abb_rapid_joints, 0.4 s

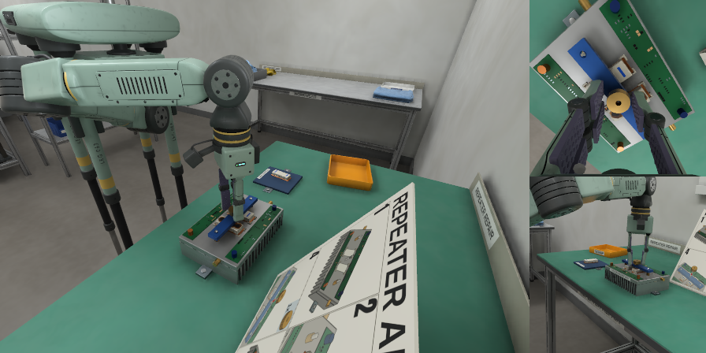R joints 61 114 -84 95 -65 94 152, 723 -83 91, 0 0 -100, 90 -44 0, 32. Torso joints 581. Base. Camera 1020 -356 410, -54 66 -52, 76 64 3
MoveAbsJ [61.1,114.1,-83.8,95.2,-65.4,93.6,152.2], vmax, fine, tool0;
g_MoveTo 31.9;
Set_torso [581.0];
Set_base [0.0,0.0,0.0];

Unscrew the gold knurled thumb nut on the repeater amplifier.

MoveAbsJ [61.2,115.0,-84.6,95.3,-64.7,92.6,164.7], vmax, fine, tool0;
Set_torso [581.9];
Set_base [-0.1,-0.1,0.0];
